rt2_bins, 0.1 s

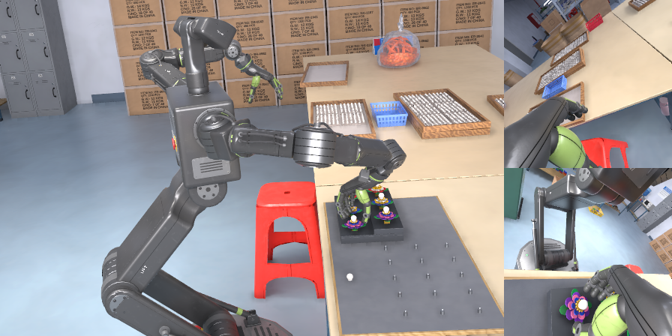R 384 -274 70, 0 0 -100, -61 79 0, 48, tips 15 15 124, 21 78 125, 4 78 125, -12 79 122, -27 81 109. L 314 456 254, 0 0 -100, -100 0 0, 96, tips 15 12 123, 21 -106 124, 4 -106 125, -13 -107 122, -28 -104 102. Base. Camera -153 -1725 815, 17 92 -35, 97 -21 -9

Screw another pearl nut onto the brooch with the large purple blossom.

0 127 128 128 128 128 116 177 128 133 128 128 123 128 128 123 128 128 123 128 128 123 128 128 128 128 128 128 128 0 128 128 128 128 128 128 128 128 128 128 128 128 128 128 128 128 128 128
